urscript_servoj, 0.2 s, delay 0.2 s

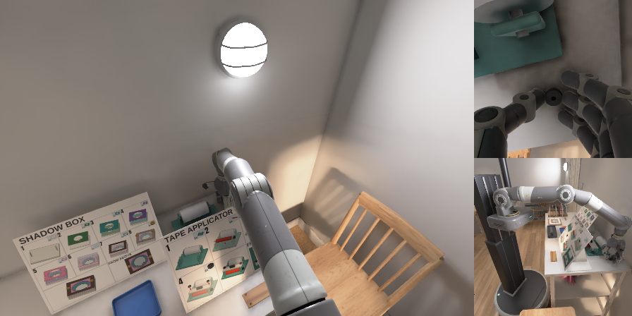R joints -17 80 -4 41 -14 70 -16, 777 203 24, 0 0 -100, 98 19 0, 22, tips 0 -23 177, 30 19 178, 0 22 179, -30 19 178. Torso joints 858. Base. Camera 25 156 937, 77 -1 -64, -1 -100 0
servoj([-0.3011, 1.4033, -0.0774, 0.7089, -0.2407, 1.2155, -0.2816])
rq_move(219)
set_thumb([0.000, -0.023, 0.177])
set_index([0.030, 0.019, 0.178])
set_middle([0.000, 0.022, 0.179])
set_ring([-0.030, 0.019, 0.178])
set_torso([0.858])
set_base([0.000, 0.000, 0.0000])

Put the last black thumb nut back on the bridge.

servoj([-0.3014, 1.3930, -0.0770, 0.7181, -0.2420, 1.2162, -0.2863])
rq_move(246)
set_thumb([0.000, -0.010, 0.171])
set_index([0.030, 0.014, 0.176])
set_middle([0.000, 0.015, 0.175])
set_ring([-0.030, 0.015, 0.176])
set_base([0.000, 0.000, -0.0004])
